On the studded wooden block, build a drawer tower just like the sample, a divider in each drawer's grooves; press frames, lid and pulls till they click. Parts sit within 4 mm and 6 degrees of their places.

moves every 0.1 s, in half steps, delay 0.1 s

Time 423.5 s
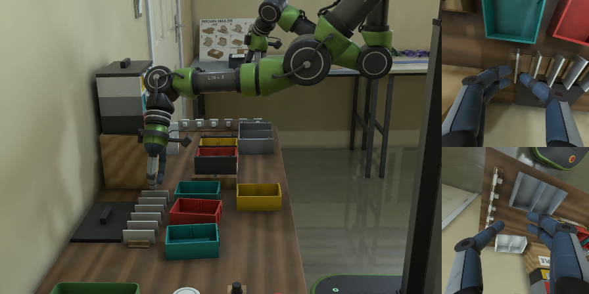C520 R525583640483598491533497406036t500473645i512526647m488526647e615567608 L456619515488599508493507400015t500516645i512485646m488485646e547547511

R534474630502560510500
R532490612503554508500
R524508589503546506500
R515512556503530504500
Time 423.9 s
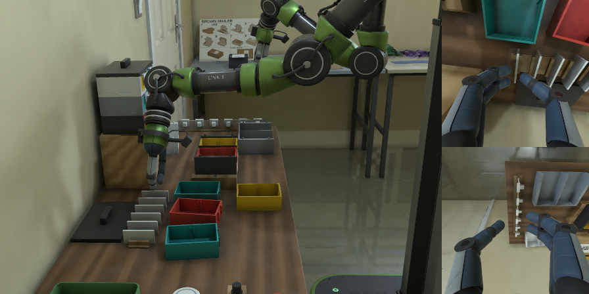C520 R530579660476597498502498400036t500473645i512526647m488526647e611567609 L456619515488599508493507400015t500516645i512485646m488485646e547547511

R509510529
hold
hold
hold
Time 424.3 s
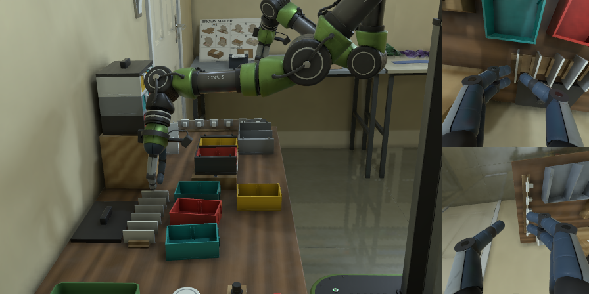C520 R531581665475597501493499400036t500473645i512526647m488526647e611567610 L456619515488599508493507400015t500516645i512485646m488485646e547547511

R502498500
hold
hold
L502500498
hold
hold
L502498498
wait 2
L502508500
L502520500
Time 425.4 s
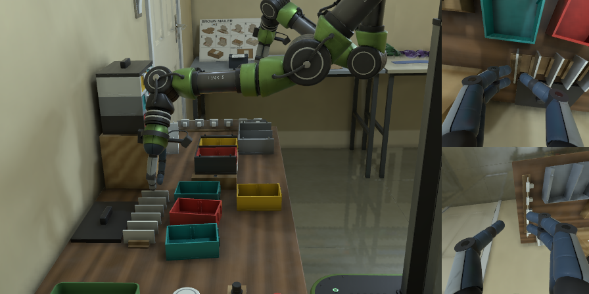C520 R531581665475597501493499400036t500473645i512526647m488526647e611567610 L456620515488599508493507400015t500516645i512485646m488485646e547547511

L500530500
L500534500
L502526500
hold
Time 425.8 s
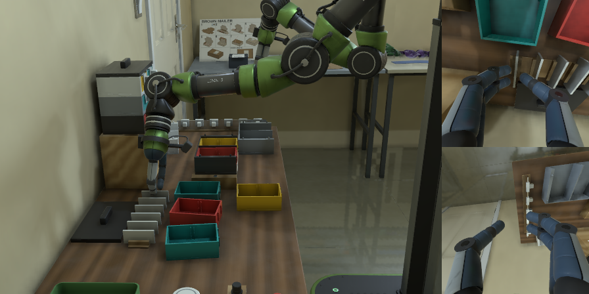C520 R531581665475597501493499400036t500473645i512526647m488526647e611567610 L456624515488599507494507400015t500516645i512485646m488485646e546546511

hold
hold
hold
L502500498t500496500i500504500m500505500
L502502498
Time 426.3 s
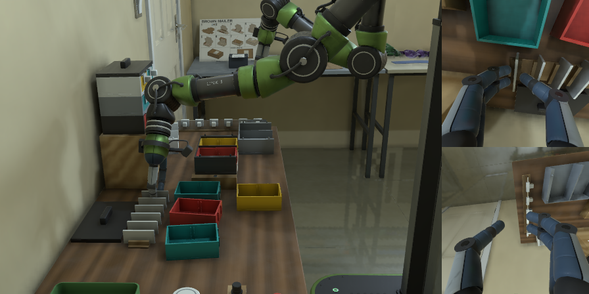C520 R531581665475597501493499400036t500473645i512526647m488526647e611567610 L456626515488599508494507400015t500516645i512485646m488485646e545545511

Li500504500m500505500
L502500500t500496500i500504500m500505500
Li500504500m500505500
Lt500496500i500504500m500505500
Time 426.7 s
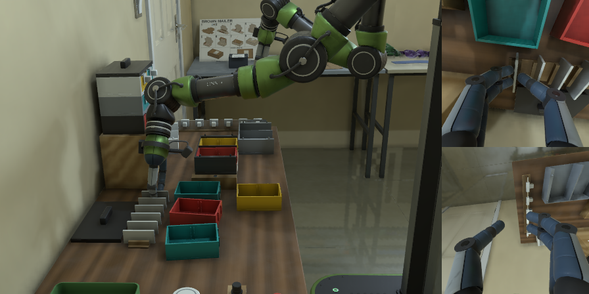C520 R531581665475597501493499400036t500473645i512526647m488526647e611567610 L456626515488599508494507400005t500512645i512489646m488490647e545545511

Lt500501500i500505500m500500499
L502494500500502498500t500501500i500502500m500500499
L502472500502504498500t500488494i500508496m500510495
L504446501502512500500t500476487i500516491m500519491
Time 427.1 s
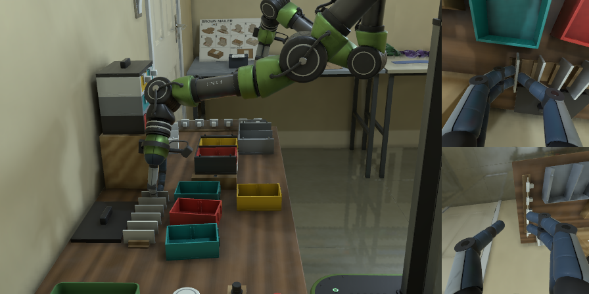C520 R531581665475597501493499400036t500473645i512526647m488526647e611567610 L456626515488599508493507400003t500512645i512492647m488492646e545545511

L511426506502528500500t500469480i500523486m500525486
L523418515502548500500t500471481
L537424527502562500500t500472482i500522487
L548434537502568500500t500473483m500525487
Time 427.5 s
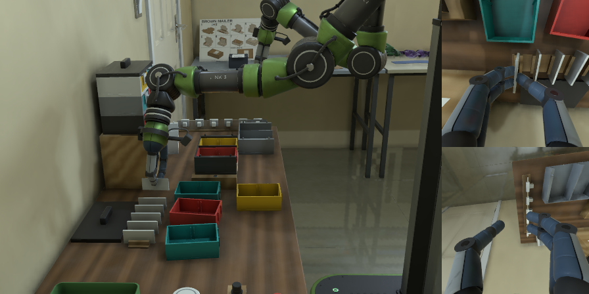C520 R531581665475597501493499400036t500473645i512526647m488526647e611567610 L457616516490599510481508402000t500508643i512493646m488494646e550549510

L558448546500570500500
L563458553502572500500
L567468556502572500500
L570476560502572500500
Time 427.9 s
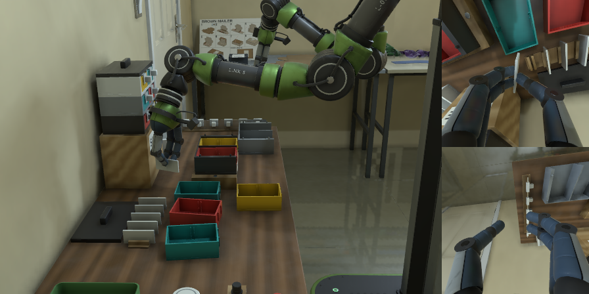C520 R531581665475597501493499400036t500473645i512526647m488526647e611567610 L465607523495599513446508416000t500508643i512493646m488494646e561556510

L572482560502570500500
L572486560502570500500
L570486560502570498500
L570488562502572498500
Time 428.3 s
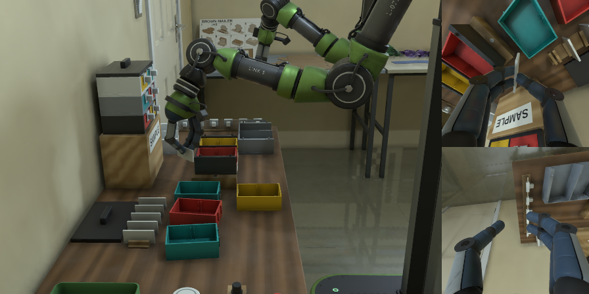C520 R531581665475597501493499400036t500473645i512526647m488526647e611567610 L476604533500599515418509443000t500508643i512493646m488494646e572561509

L570490562502572498500
L570494560502570498500
L565506555502568498500
L556518546502562498500m500525485
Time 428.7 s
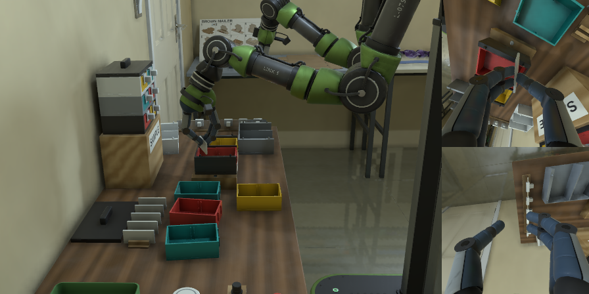C520 R531581665475597501493499400036t500473645i512526647m488526647e611567610 L487603542507599514403510479000t500508643i512493646m488494646e579563509

L537518531502544500500
L521512515
hold
hold
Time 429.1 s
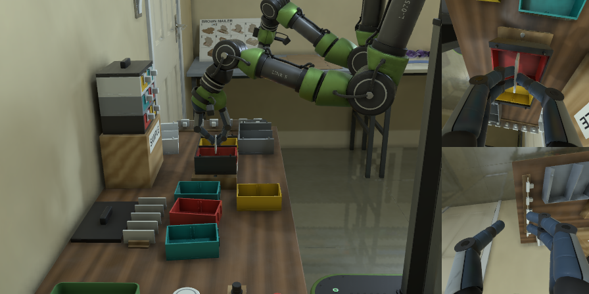C520 R531581665475597501493499400036t500473645i512526647m488526647e611567610 L494605548512599511401511506000t500508643i512493646m488494646e583564508

L502500500
hold
hold
L503500504490502500500
L503502508480504499500
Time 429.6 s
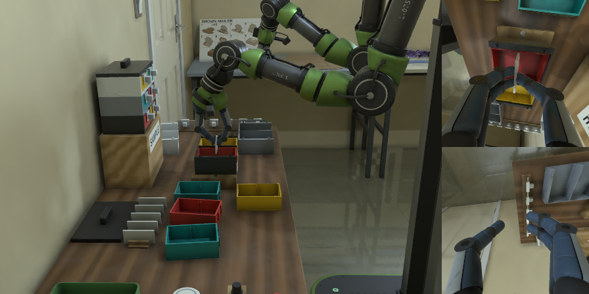C520 R531581665475597501493499400036t500473645i512526647m488526647e611567610 L494605549512599511401511507000t500508643i512493646m488494646e584564508

L503506508480504499500
L501510506
L503510504
L503506504500500500500
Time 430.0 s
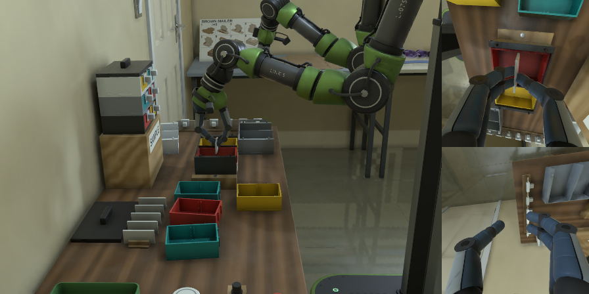C520 R531581666475597501493499400036t500473645i512526647m488526647e611567610 L494607550512599502401512508000t500508643i512493646m488494646e582564510

L502504500510500500500
L501506494520500499500
L501506492520500499500t500474484m500526484
L501508492
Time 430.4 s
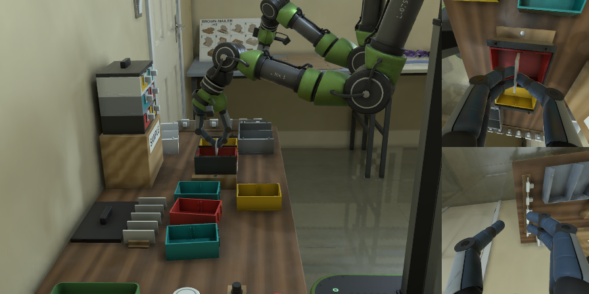C520 R531581665475597501493499400036t500473645i512526647m488526647e611567610 L494608550513599507401512508000t500508644i512493646m488494646e582564509

hold
L498502498
L496502499
hold
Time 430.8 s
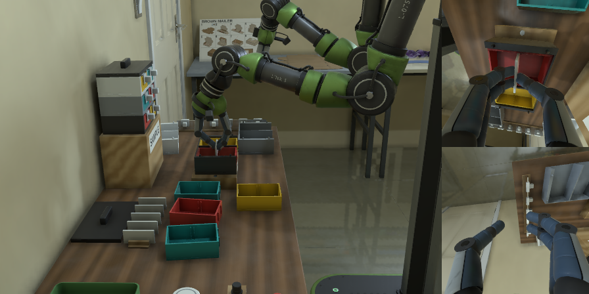C520 R531581665475597501493499400036t500473645i512526647m488526647e611567610 L494609549513598511401512509000t500508644i512493646m488494646e583564508

L500502498
L504504499
hold
hold
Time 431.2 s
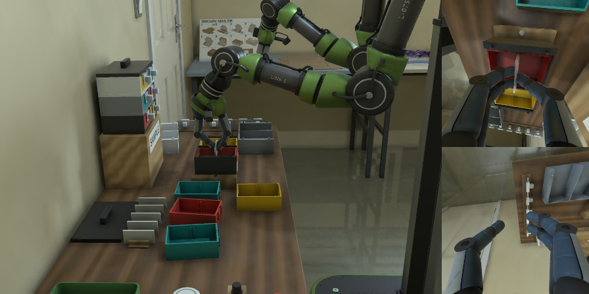C520 R531581665475597501493499400036t500473645i512526647m488526647e611567610 L494609549513598511401512509000t500508644i512493646m488494646e583564508

hold
hold
hold
L502508498
L502518498
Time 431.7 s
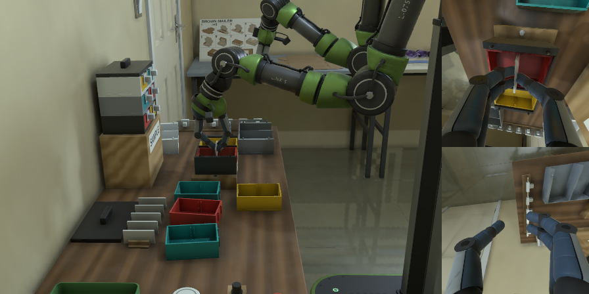C520 R531581665475597501493499400036t500473645i512526647m488526647e611567610 L494610549513599511401512509000t500508644i512493646m488494646e583564508

L504526497
L502528498
L502528498
L502524500
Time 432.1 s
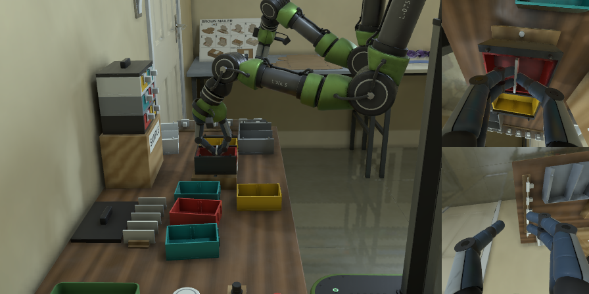C520 R531581665475597501493499400036t500473645i512526647m488526647e611567610 L494614549513598511401512509000t500508644i512493646m488494646e584564508

L502516500
hold
hold
hold
Lt500480490i500517491m500521489
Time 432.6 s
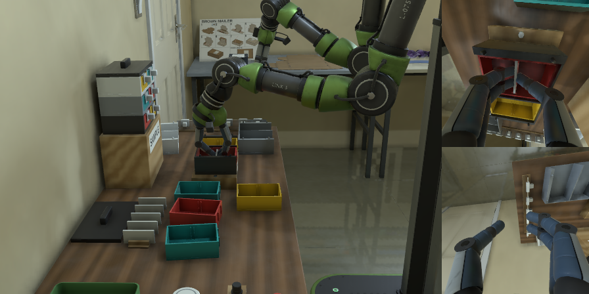C520 R531581665475597501493499400036t500473645i512526647m488526647e611567610 L494616549513598511401512509000t500508644i512493646m488494646e584564508

Lt500493497i500506498m500507497
L502500498t500501500i500499500m500499500
Lt500502500i500498500m500498500
L502498498t500503500i500497500m500497500
L502492500t500504500i500497500m500497500
L502466500i500497500m500497500
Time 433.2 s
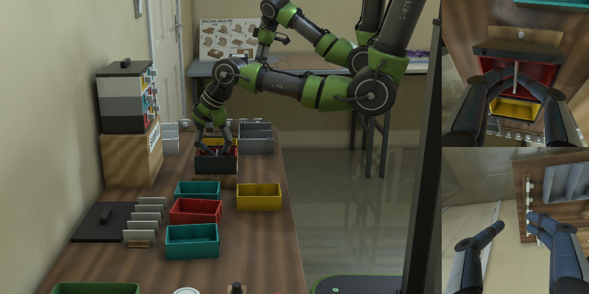C520 R531581665475597501493499400036t500473645i512526647m488526647e610567610 L494616549513598511401512509004t500511644i512490646m488491646e584564508

L499440496500496500500i500496500m500495500
L487428482500478502500t500502501
L470432464500456502500t500502501i500497500m500496500
L453454445500440502500t500502501
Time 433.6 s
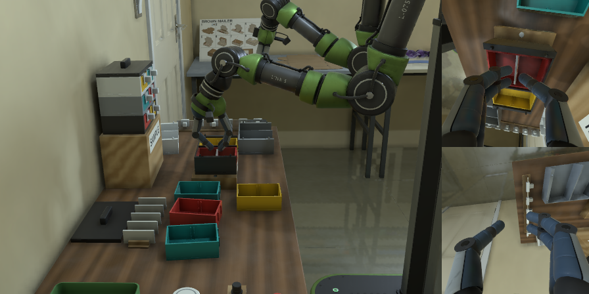C520 R531581665475597501493499400036t500473645i512526647m488526647e611567610 L493608548512599512401511503011t500515644i512486646m488486646e583564508

L441478432500430502500
L436500425498426502500
L433510421498426502500
L433514421498426502500
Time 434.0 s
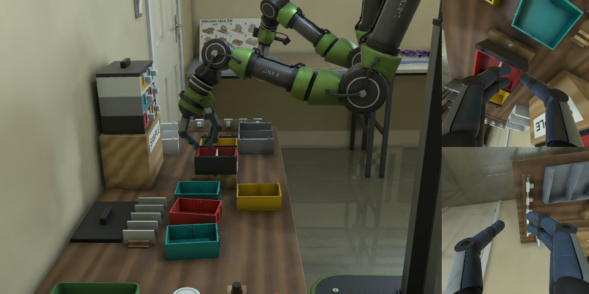C520 R531581665475597501493499400036t500473645i512526647m488526647e611567610 L484604538506599516406511466014t500516645i512485646m488485646e579563508

L433516419496426503500
L433518419496426503500
L433518421496426503500
L433518419496426503500
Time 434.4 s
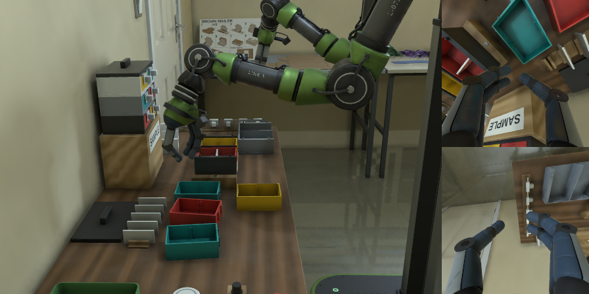C520 R531581665475597501493499400036t500473645i512526647m488526647e611567610 L472607525499599516427510432014t500516645i512485646m488484646e571560508

L433520421496426501500
L435526423496426501500
L438534429496426501500
L450548439496430501500
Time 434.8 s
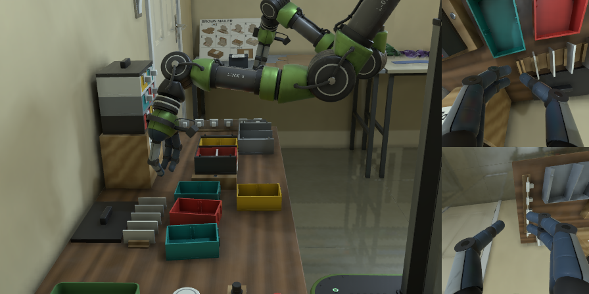C520 R531581665475597501493499400036t500473645i512526647m488526647e611567610 L461611513493599513460509409014t500516645i512485646m488484646e560555507

L462554453496436503500
L479544471498456502500
hold
hold
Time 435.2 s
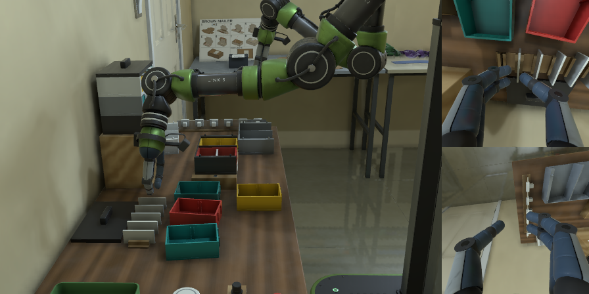C520 R531581665475597501493499400036t500473645i512526647m488526647e611567610 L455619506489599509491508401014t500516645i512485646m488484646e548548507

L502500498500496500500
hold
hold
L502510498
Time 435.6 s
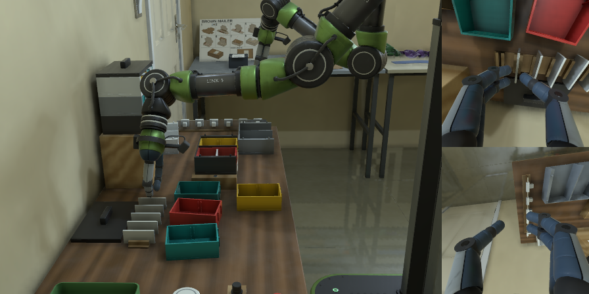C520 R531581665475597501493499400036t500473645i512526647m488526647e611567610 L455620506488599508494507400014t500516645i512485646m488484646e547547507

L504522497
L504532497498502500500
L504534497
L504526497
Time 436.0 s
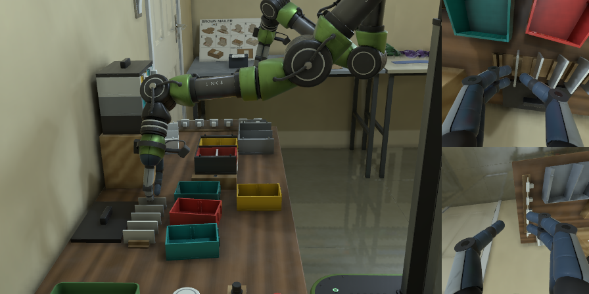C520 R531581665475597501493499400036t500473645i512526647m488526647e611567610 L455623506489599508493507400014t500516645i512485646m488484646e546547507

hold
L502504500
hold
hold
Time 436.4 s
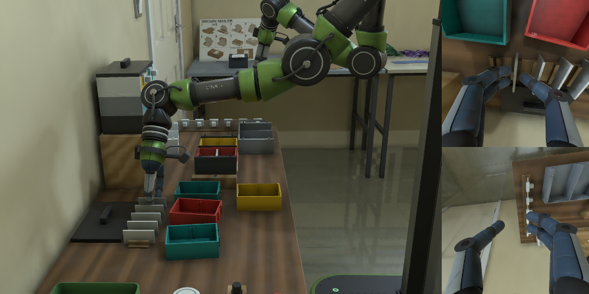C520 R531581665475597501493499400036t500473645i512526647m488526647e611567610 L455626505489599507493507400014t500516645i512485646m488484646e546546507

hold
L502500500t500496500i500504500m500504500
hold
Lt500496500m500504500
Lt500496500i500504500m500504500
Lt500496500i500504500m500504500
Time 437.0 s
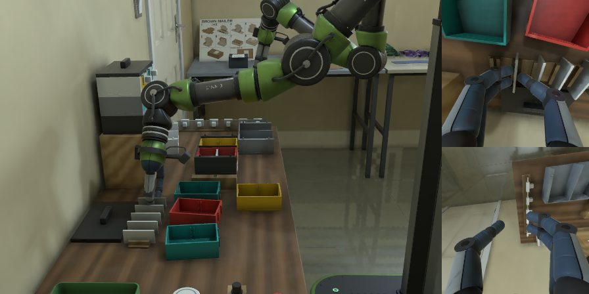C520 R531581665475597501493499400036t500473645i512526647m488526647e611567610 L455626505489599507493507400007t500512645i512488646m488488646e545546507

Lt500496500i500504500m500504500
Lt500498500i500504500m500504500
L502494500t500495497i500504498m500504498
L502470500502504500500t500483491i500513494m500513494
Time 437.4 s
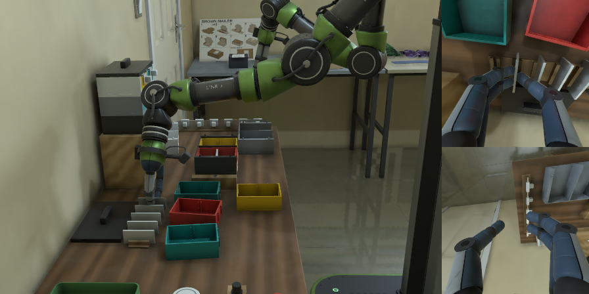C520 R531581665475597501493499400036t500473645i512526647m488526647e611567610 L455626505489599507493507400002t500510646i512491647m488491647e545546507

L504442501502510500500t500473482i500521488m500521488
L510410513502528500500t500471481i500523487m500523487
L521394529502548500500
L537396555502564500500t500473483
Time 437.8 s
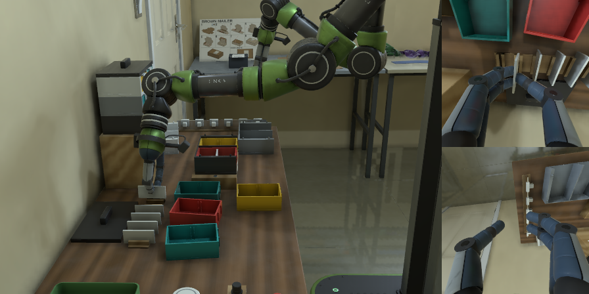C520 R531581665475597501493499400036t500473645i512526647m488526647e611567610 L456617507489599509485507401000t500507643i512492646m488492646e549548507

L553412579502572500500
L566436599502574500500
L572458610502574500500
L575476616502574500500
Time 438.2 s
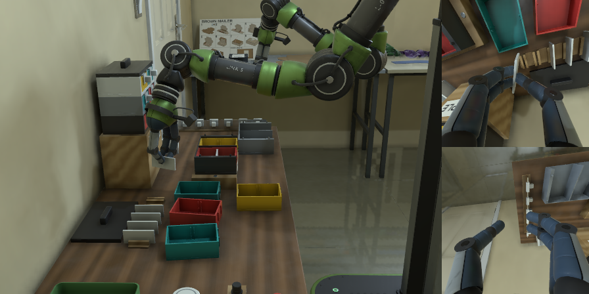C520 R531581665475597501493499400036t500473645i512526647m488526647e611567610 L463604519494599513449508414000t500507643i512492646m488492646e559555508

L577488618502574500500
L577494620502574498500
L577498620502576498500
L577498620502576498500
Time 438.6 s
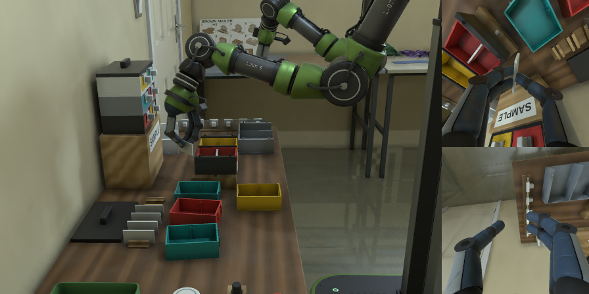C520 R531581665475597501493499400036t500473645i512526647m488526647e611567610 L475602538500599515420509441000t500507643i512492646m488492646e569559511

L575500620502574498500
L575500618502572498500
L572502614502570498500
L563514595504564497500
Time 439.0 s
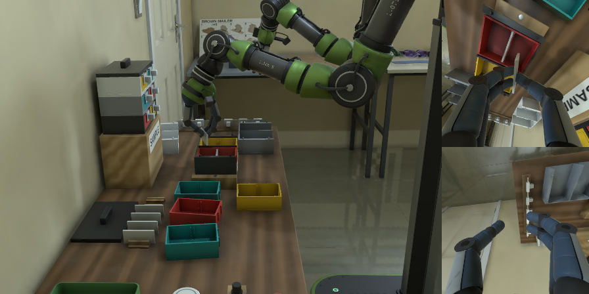C520 R531581665475597501493499400036t500473645i512526647m488526647e611567610 L487602557507599513403510478000t500507643i512492646m488492646e575561514

L548526576504554499500
L531524546502536500500
hold
hold
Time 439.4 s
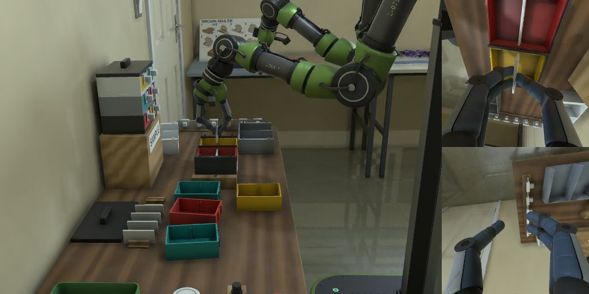C520 R531581666475597501493499400036t500473645i512526647m488526647e611567610 L495605569511599511401511506000t500507643i512492646m488492646e578562516

hold
L502500498502500500500
L502500498
Lt500474484i500524487m500524487
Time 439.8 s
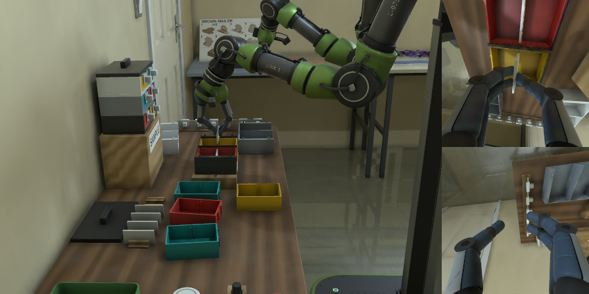C520 R531581665475597501493499400036t500473645i512526647m488526647e611567610 L495606569512599511401511507000t500507643i512492646m488492646e578562516

L502500498502500500500
L501500496512500496500
L501502494519498495500
L501506494519498495500
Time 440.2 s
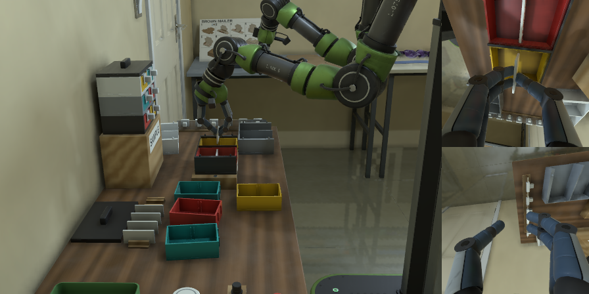C520 R531581666475597501493499400036t500473645i512526647m488526647e611567610 L495606569513598514401512508000t500507644i512493646m488492646e578562515

L501510494
L503508493
L501506494500500500500
L502504498490500500500
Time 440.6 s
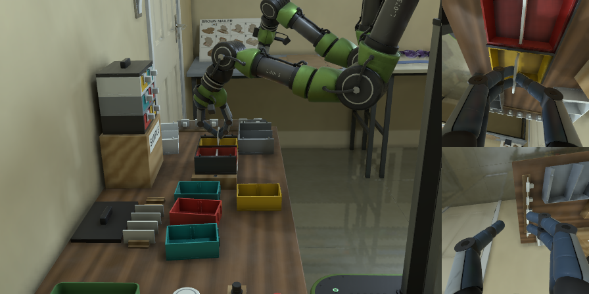C520 R531581665475597501493499400036t500473645i512526647m488526647e611567610 L495607568514597521401513508000t500507644i512493646m488492646e579562513

L501504504480500501500
L503506506480500501500
L503508504
L500506502
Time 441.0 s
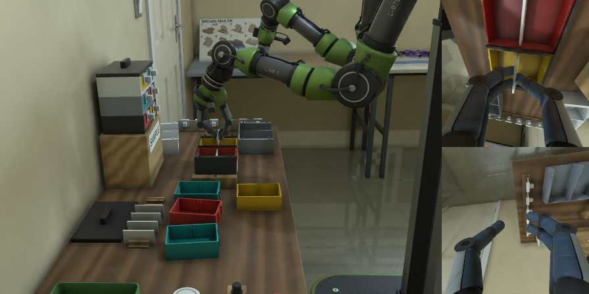C520 R531581665475597501493499400036t500473645i512526647m488526647e611567610 L495608569514598513401513507000t500507644i512493646m488492646e578562515

L498502500
L496502501
L496500499
L500502498
